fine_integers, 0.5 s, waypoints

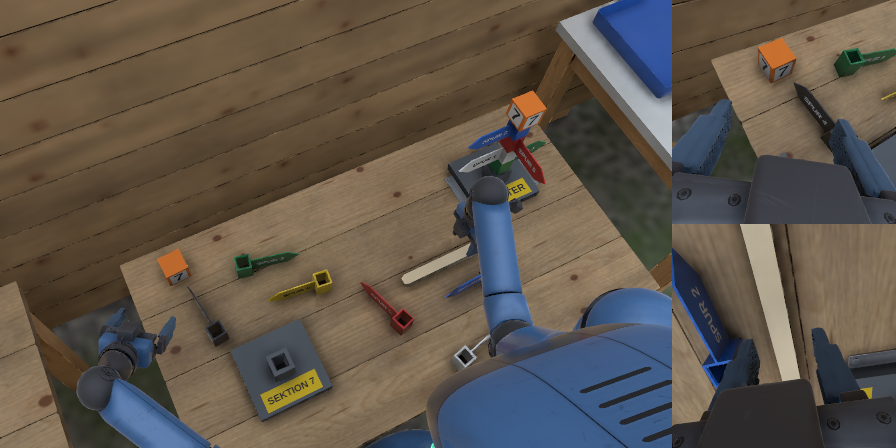R 476 -417 80, 0 0 -100, 100 -7 0, 51. L 623 302 178, 59 -49 -64, -64 -77 0, 94. Base. Camera 77 237 1504, 37 -26 -89, -51 -86 4
47611,-41708,8041,-22917,-21443,10,5127,62278,30171,17791,24566,-8867,11425,9400,0,0,0

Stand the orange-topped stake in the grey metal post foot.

47045,-41701,4255,-22918,-21443,5,5127,62251,30155,17775,24546,-8894,11421,9400,1,-1,0
